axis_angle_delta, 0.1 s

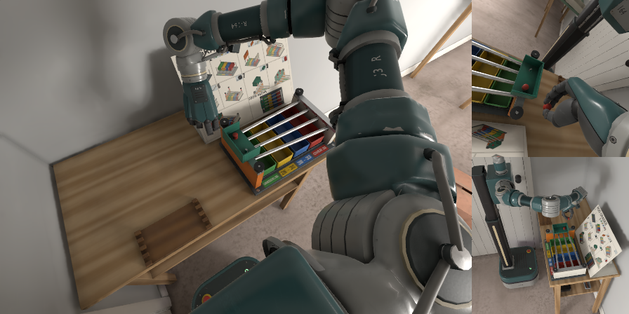R 475 -181 176, 17 -5 -98, -94 28 -17, 8, tips 15 35 124, 24 57 125, 7 58 125, -10 42 56, -22 42 51. Base. Head -32 59. Camera 112 -40 629, 44 -27 -86, -53 -85 0

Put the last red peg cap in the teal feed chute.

position: -0.8 -0.4 0.4; rotation: 0.01 0.01 1.00 9.5; gripper: 0.0; thumb: 0.1 1.0 -0.3; index: -0.1 -0.4 -0.1; middle: 0.0 -0.6 -0.3; ring: 0.0 -0.1 0.1; little: 0.0 0.0 0.0
base: 0.0 0.0 0.0
